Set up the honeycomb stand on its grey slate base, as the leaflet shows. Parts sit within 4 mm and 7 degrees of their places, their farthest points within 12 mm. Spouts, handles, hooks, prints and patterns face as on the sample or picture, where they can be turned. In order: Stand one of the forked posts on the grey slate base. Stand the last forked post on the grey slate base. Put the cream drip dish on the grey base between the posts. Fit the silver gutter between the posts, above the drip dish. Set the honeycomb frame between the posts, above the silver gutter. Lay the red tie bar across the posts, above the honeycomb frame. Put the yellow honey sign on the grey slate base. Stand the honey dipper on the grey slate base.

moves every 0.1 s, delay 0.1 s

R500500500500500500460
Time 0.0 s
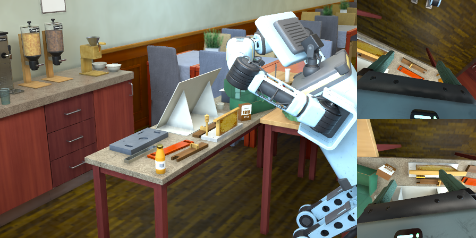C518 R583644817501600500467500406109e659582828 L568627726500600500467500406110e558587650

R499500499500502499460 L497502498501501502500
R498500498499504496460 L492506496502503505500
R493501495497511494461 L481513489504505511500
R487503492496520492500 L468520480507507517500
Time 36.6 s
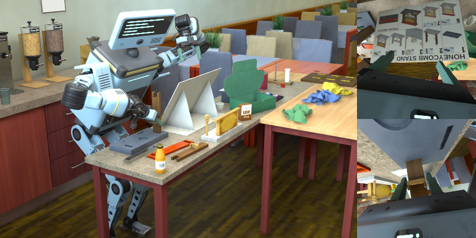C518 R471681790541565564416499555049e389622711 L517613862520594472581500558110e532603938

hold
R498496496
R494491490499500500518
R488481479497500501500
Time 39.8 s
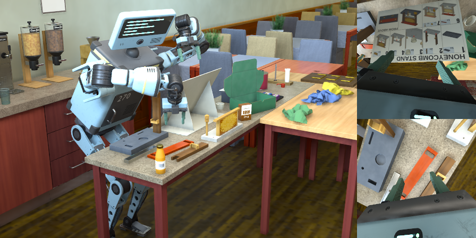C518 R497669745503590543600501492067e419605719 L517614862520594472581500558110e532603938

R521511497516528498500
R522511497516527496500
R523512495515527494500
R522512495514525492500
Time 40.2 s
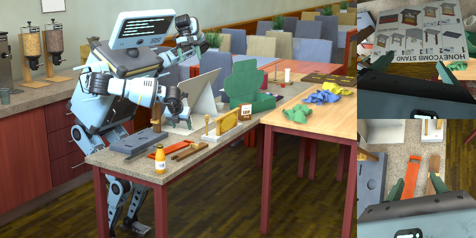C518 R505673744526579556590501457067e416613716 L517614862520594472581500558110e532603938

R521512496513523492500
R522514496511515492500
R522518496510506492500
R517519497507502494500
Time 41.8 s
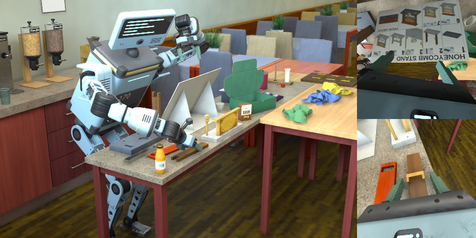C518 R517697741549562561578500437060e418635716 L517614862520594472581500558110e532603938

R499502500500500500500
hold
R500500500
hold
R500499500
R500493500
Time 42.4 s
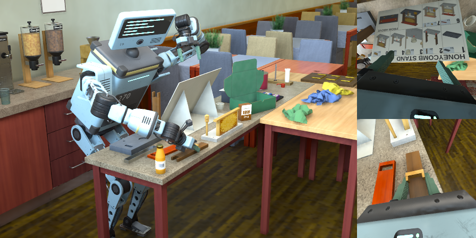C518 R517698741549562561578500437041e418635716 L517614862520594472581500558110e532603938

R500486500
R500483500
R500485500
R500490500
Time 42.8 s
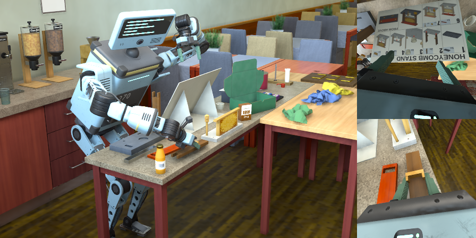C518 R517692741550562561578500437041e417631715 L517614862520594472581500558110e532603938

R500496500
hold
hold
R498494498498500502500
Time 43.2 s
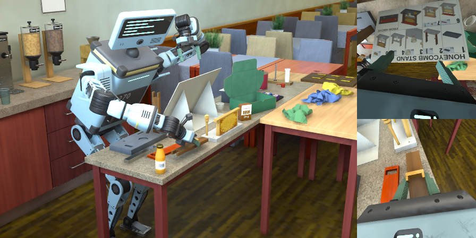C518 R517691741549562561578500437041e417631715 L517614862520594472581500558110e532603938

R494487495495500504500e496486498
R483479486490499507500
R470477477486499511500
R460477468483499513500
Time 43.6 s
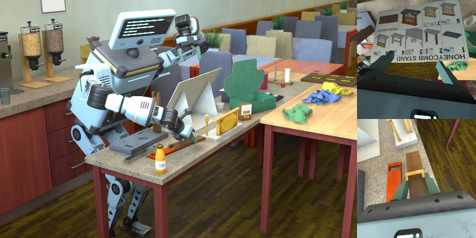C518 R508682734540577550578500438041e413620714 L517613862520594472581500558110e532603938

R453482463482499515500
R451485460482499515500
R450486459481499515500
R450488457480499516500
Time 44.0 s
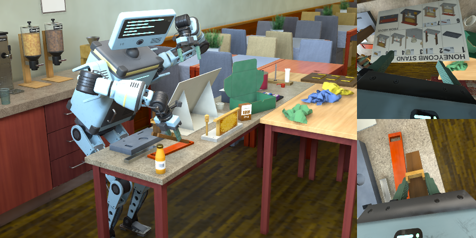C518 R489676719523593530579500439041e402606714 L517614862520594472581500558110e532603938

R451489455479500517500e482479504
R451490453478500517500e485485503
R453490451478499517500e489485504
R456490448477499518500e495485505
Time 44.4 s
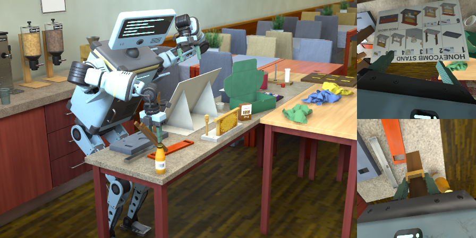C518 R468672699500600499579500439041e395598716 L517614862520594472581500558110e532603938

R460489445477499518500
R465490443478499517500
R469490442479499516500
R474490443480499514500
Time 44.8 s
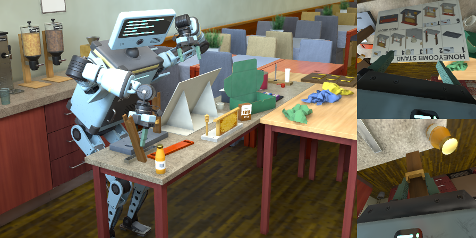C518 R451667672474590465580500440041e396594717 L517614862520594472581500558110e532603938

R479491448483499512500
R486494463488499509500
R492496477493499506500
R497498489496499503500
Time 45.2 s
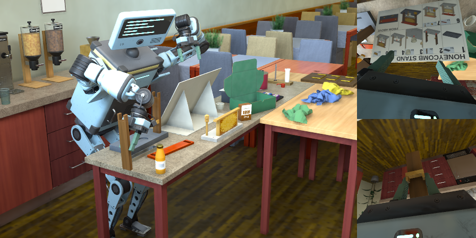C518 R446664658464580451581500441041e400594718 L517614862520594472581500558110e532603938

hold
R500500500
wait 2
B498502500
B494507501
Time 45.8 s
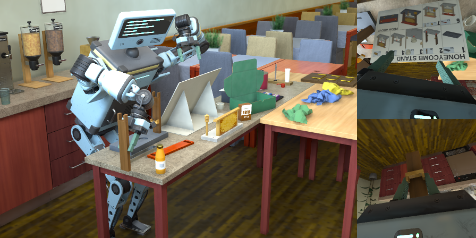C518 R446665658464579451581500442041e401594718 L517614862520594472581500558110e532603938

B489512501
B484517501
B480521501
B476525502
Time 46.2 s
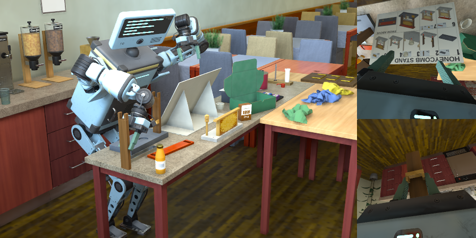C518 R445665667464579450581500442041e400594727 L515614872520594473581500559110e530603948

B473528502
B470531502
B468533503
B466535503
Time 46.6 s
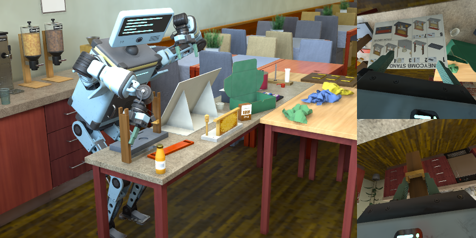C518 R444665683465579450582500442041e398594745 L513614888520594473581500559110e527603967

B465537503
B465537502
B465537503
B465536503
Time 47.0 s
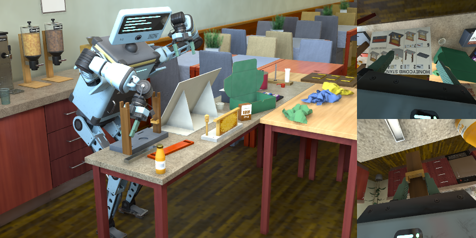C518 R442664706465579450582500443041e396594767 L509614911521594473580500560110e523603990

B467535503
B469533502
B471531502
B474527502
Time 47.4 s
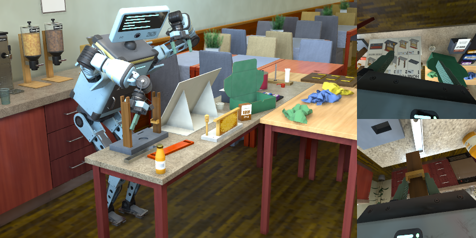C518 R441664726466579449583500444041e394594787 L506614933521594473580500561110e519603999

B477523502
B481519501
B486516501
B490511501
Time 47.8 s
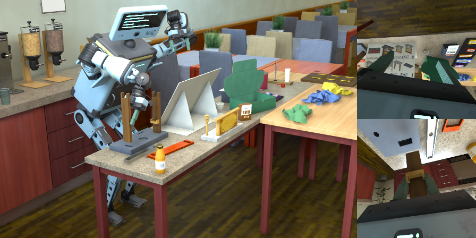C518 R439664741466579449583500444041e392594799 L503613948521594473579500561110e516603999

B495506501
hold
hold
hold
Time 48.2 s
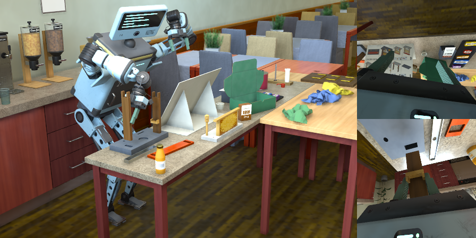C518 R439665743466579449583500444041e392594801 L503614949521594473579500561110e516603999

hold
hold
R500505502
R500510503
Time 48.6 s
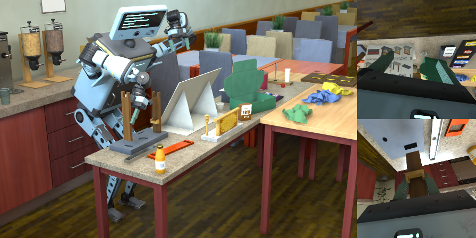C518 R439665743466579449583500444041e392594801 L503613949521594473579500561110e516603999

R499512503
R500510502
R500506500
hold
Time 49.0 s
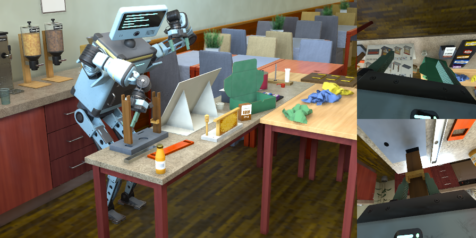C518 R439669744466579449583500444041e393596801 L503614949521594473579500561110e516603999

hold
hold
R500501500
R500503500500501501500
R500505500
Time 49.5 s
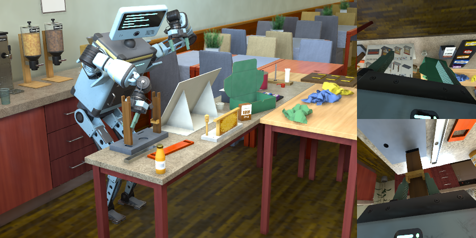C518 R439671744465579450583501444041e393596801 L503614949521594473579500561110e516603999

R501505500
R501504500
R500505500
R500505500
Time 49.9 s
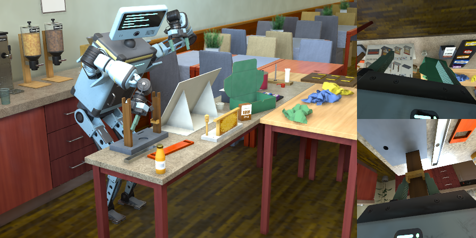C518 R439673744465579450583501444041e394597800 L503613949521594473579500561110e516603999

R500506500
R500507500
R499507500
R499508500
